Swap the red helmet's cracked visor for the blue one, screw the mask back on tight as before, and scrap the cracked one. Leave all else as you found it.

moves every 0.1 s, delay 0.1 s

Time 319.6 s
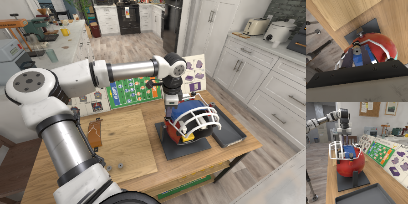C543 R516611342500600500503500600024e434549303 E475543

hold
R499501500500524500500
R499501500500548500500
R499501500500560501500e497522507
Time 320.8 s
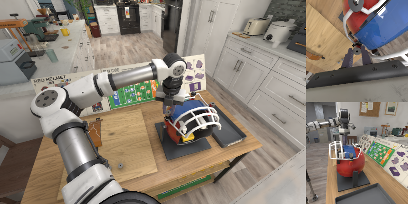C543 R516611342501600500591500460024e433565308 E475543

R498501499500561501500e498497498
R498501499500562501500
R498501499500562501500e500497499
R498501499500561501500
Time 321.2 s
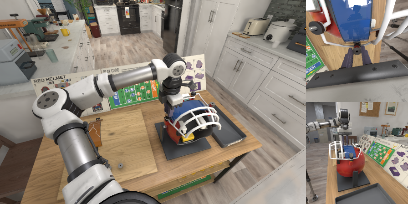C543 R516611342501600500528500404024e433567308 E475543

R498501500500561501500
R498501500500562501500e501501501
R498501500500562501500e499493498
R498501500500561501500
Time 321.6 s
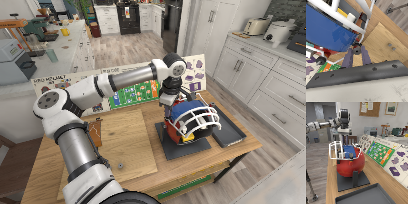C543 R516611342501600500444501417024e433567308 E475543

R498501500500561501500e501502501
R498501500500562501500e500495499
R498501500500562501500
R498501500500561501500
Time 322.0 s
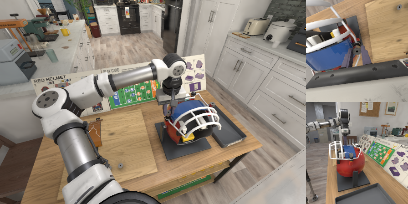C543 R516611342501600500401501489024e433566308 E475543

R498501500500561501510e501498500
R499501500500562501508e499493498
R499501500500558501500
R499501500500537500500
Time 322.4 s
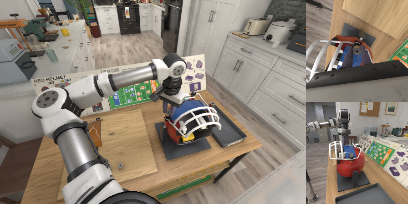C543 R516611342500600500428500569024e433566308 E475543

R499501500501515500500
hold
R500500500
hold
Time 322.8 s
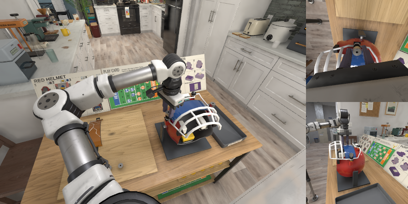C543 R515611342500600501445500584032e433568308 E475543

hold
hold
R501500500500475500500
R502500500500451500500
R502499500500439500500
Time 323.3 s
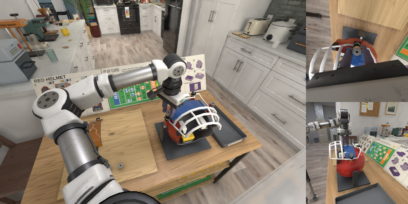C543 R516612342500600500428500569032e433567308 E475543

R501499500500439500500
R500500500500438499500
R499500500500438499500
R499500500500438499500
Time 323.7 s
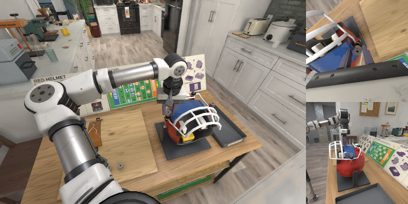C543 R516611342500600500401500488032e434560307 E475543

R500499501500439500500
R500500500500439500500
R500500500500438500500e502489497
R500500500500438499500e500496498
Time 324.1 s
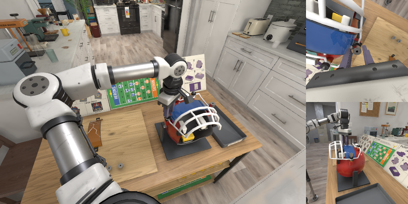C543 R516611342500600500446500416032e434552304 E475543

R500500500500438499500e500498499
R500500500500439500500e499501500
R500500500500439500500e501496499
R500500500500438500500e500503501
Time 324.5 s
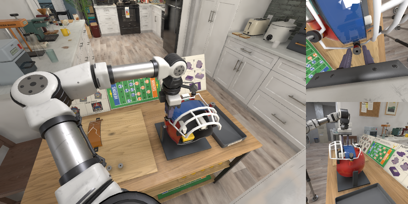C543 R516611342500600500530500405032e434551304 E475543

R500500500501438500500e500500500
R501500500501439500500e500502501
R500500500500439500500e500499500
R500500500500438499500e500501500
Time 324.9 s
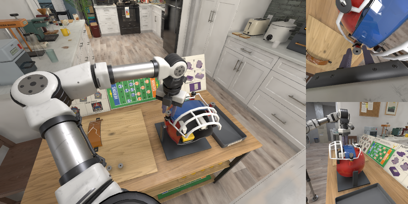C543 R516611342500600500593500463032e434551304 E475543

R500500500500438500500e499501500
R500500500500438500500e501497499
R500500500500438500500e500502501
R500500500500438500500
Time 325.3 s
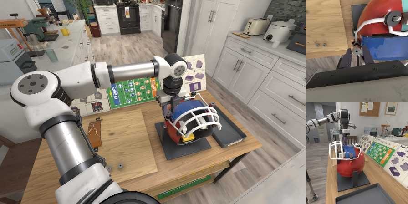C543 R516611342500600500587500549032e434551304 E475543

R500500500500439500468e499503501
R500500500500439500500e500500500
R500500500500442500500
R500500500500463500500
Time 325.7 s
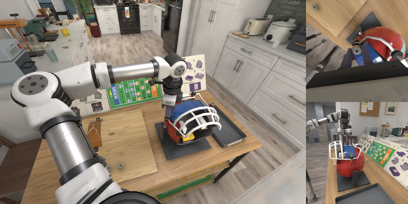C543 R516611342500600500519500598025e434551304 E475543

R500500500500485500500
hold
hold
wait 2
R499500500500525500500e497511503
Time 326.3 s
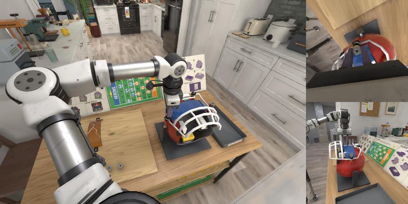C543 R516611342500600500495500600024e435548303 E475543

R499500500500549500500
R499500500500561500500
R499500500500561500500
R500500500500562500500e498521506
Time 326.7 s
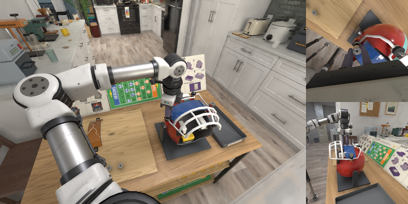C543 R516612342500600500549500587024e434554305 E475543

R500500500500562500500
R500500500500562500500
R500500500500561500500
R500500500500561500500e501517505
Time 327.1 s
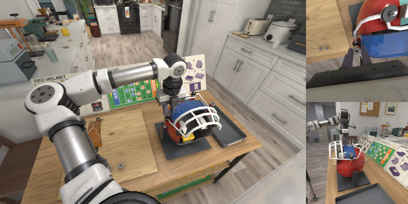C543 R516611342500600500600500506024e433563307 E475543

R500500500500562500500
R500500500500562500500e500504501
R500500500500562500500e500496499
R500500500500562500500
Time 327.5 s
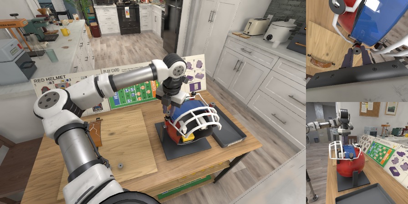C543 R516611342500600500569500427024e433566308 E475543

R500500500500562500500e500500500
R501500500500561500500e501496500
R501500500500561500500
R501500500500562500500e501502501
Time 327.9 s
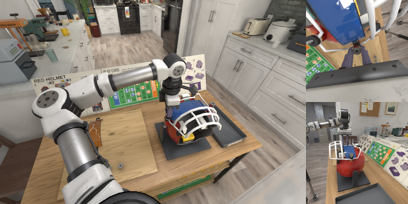C543 R516612342500600500498500400024e433566308 E475543

R501500499500562500500e500496499
R501500499500562500500
R500501499500562500500
R500500499500562500500e501498500
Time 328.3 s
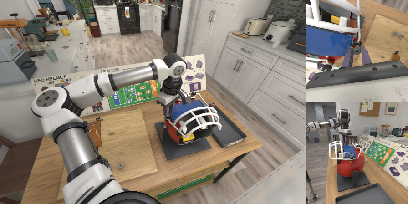C543 R516611342500600500422500438024e433566308 E475543

R500500499500562500500
R500501499500562500500
R500501499500562500510e501503501
R500501499500562500508
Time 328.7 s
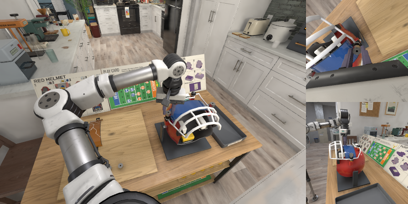C543 R516612342500600500402500521024e433568308 E475543

R500501499500557501500
R500500499500537500500
R500500500500515500500
hold
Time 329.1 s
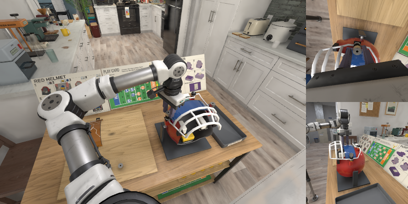C543 R516612342501600500445500583032e433570309 E475543

hold
hold
hold
R500500500500475500500
R500500500500451500500
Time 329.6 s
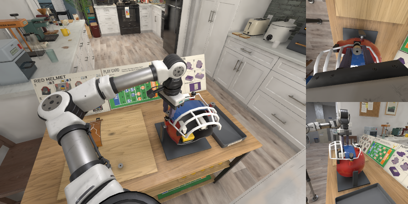C543 R516612342500600500436500576032e434569309 E475543

R500500500500439500500
R500499500500439500500
R500499500500438500500
R500500500500438500500
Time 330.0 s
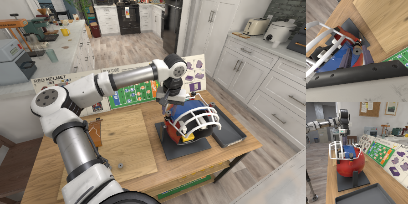C543 R516612342500600500401500511032e433565308 E475543

R500500500500438499500
R500500500500439499500
R499500500500439500500
R500499501500438500500
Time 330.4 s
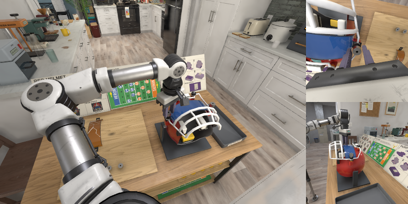C543 R516612342500600500429500430032e433558306 E475543

R500500500500438500500
R500500500501439500500e500492497
R500500500501439500500e500496498
R500500500500438499500e500501500
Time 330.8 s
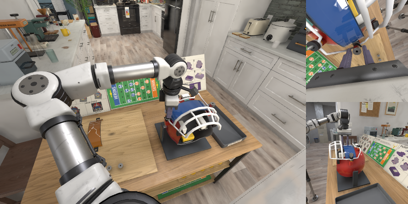C543 R516612342500600500520500402032e434551304 E475543

R500500500500438499500e499500499
R500500500500438500500e500499500
R500500500500439500500e500502501
R500500500500439500500
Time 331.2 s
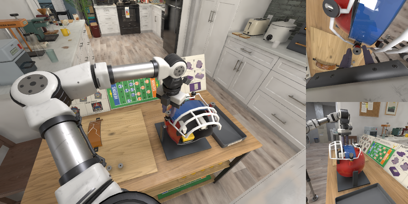C543 R516612342500600500583500444032e434551304 E475543

R500500500500438500500e499502500
R500500500501438500500e500500500
R501500500501439500500e498505501
R500500500500439500500e500499500
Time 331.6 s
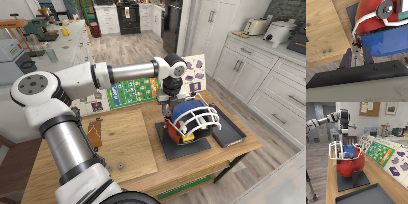C543 R516612342500600500596500528032e434551304 E475543

R500500500500438499500e500500500
R500500500500438500468e500500500
R500500500500438500500
R500500500500443500500
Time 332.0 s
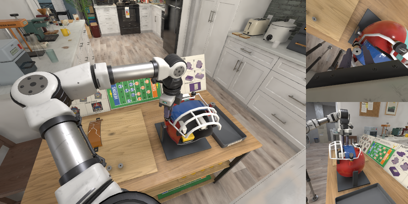C543 R516612342500600500539500592031e434551304 E475543

R500499500500463500500e501489496
R500499500500485500500
hold
hold
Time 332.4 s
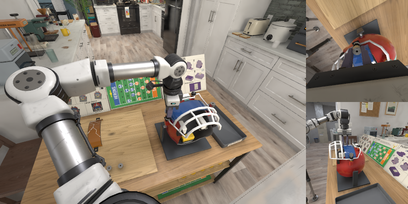C543 R516612342500600500496500600024e435548303 E475543

hold
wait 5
R500498500500525500500
R500498500500549500500
R500498500500561500500
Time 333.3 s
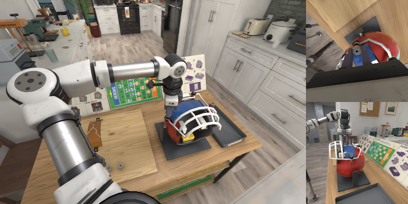C543 R516612342500600500519500598024e435549303 E475543

R500498500500561500500e498521507
R500498500500561500500
R500498500500561500500
R500499500500562500500
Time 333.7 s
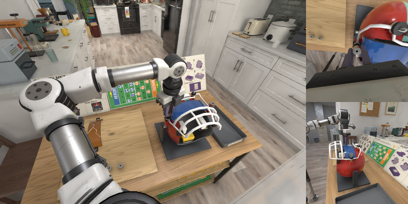C543 R516612341500600500587500549024e433557305 E475543

R500499500500562500500
R500499500500562500500e500518505
R500499500500562501500
R500499500500561501500
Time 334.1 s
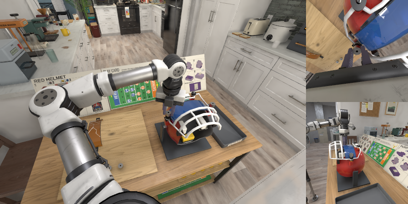C543 R516612342500600500593500463024e433564307 E475543

R500499500500561500500e501498500
R500499500500562500500
R500499500500562500500
R500499500500562500500e500496499
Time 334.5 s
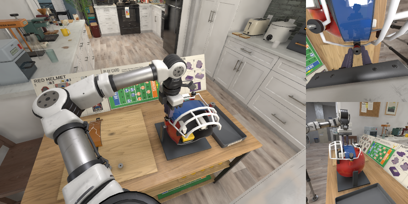C543 R516612342500600500531500405024e433566308 E475543

R500499500500562500500
R500499499500561500500
R500499499500561500500e502500501
R500499499500562500500e501493499
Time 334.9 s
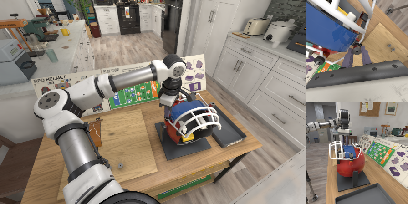C543 R516612342500600500446500416024e433567308 E475543

R500499499500562501500
R500499499500562501500e501501501
R500499499500562500500e500496499
R500499499500562500500
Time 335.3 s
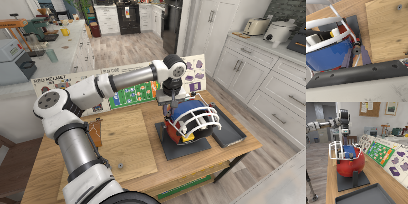C543 R516612342500600501401500488024e433567308 E475543

R500499499500562501510
R500499499500562501508
R500499499499557501500
R500499499499537500500
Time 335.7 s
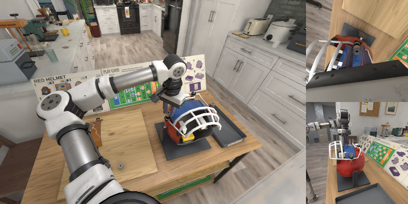C543 R516612342500600500428500569027e433569309 E475543

R500500500500515500500
hold
R499500500
hold
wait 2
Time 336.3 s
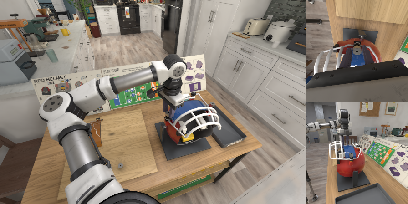C543 R516612342500600500445500584032e434571309 E475543

hold
hold
R500501500
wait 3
R500500500500475500500
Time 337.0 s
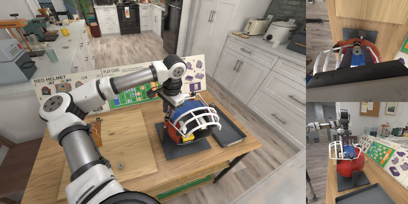C543 R516612342500600500445500583032e434571309 E475543

R501500500500451500500
R500500500500439500500
R500500500500439500500
R500500500500439500500
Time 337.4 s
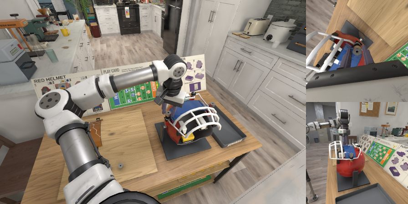C543 R516612342500600500405500532032e433568309 E475543

R501500501500439499500
R500500500500438499500
R500499500500438500500
R500499500500438500500
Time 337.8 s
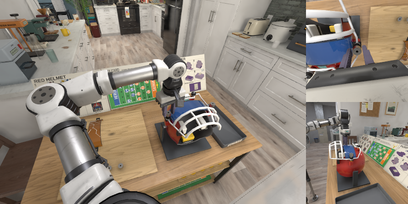C543 R516612342500600500415500447032e433562307 E475543

R500499500501439500500
R500500500501439500500
R500500500500438499500
R500500500500438499500e500494497
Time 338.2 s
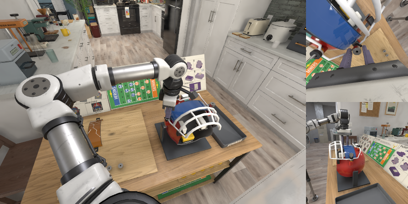C543 R516612342500600500487500401032e434554305 E475543

R500500500500439500500e500498499
R500500500500439500500e500501500
R500500500500438500500e499501500
R500500500500438499500e500498499
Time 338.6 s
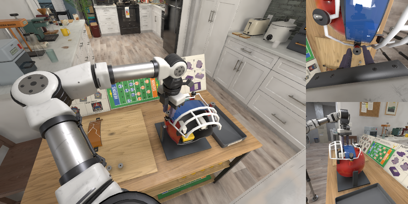C543 R516612342500600500568500427032e434551304 E475543

R500500500500439500500e499502501
R500500500500439500500
R501500500501439500500e500503501
R500500500501438500500e500501500
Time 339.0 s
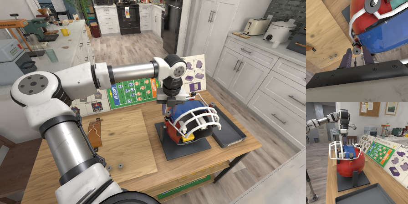C543 R516612342500600500600500506032e434551304 E475543

R500500500500438500500e499504501
R499500500500438500500e500500500
R500500500500439500468
R500500500500439500500
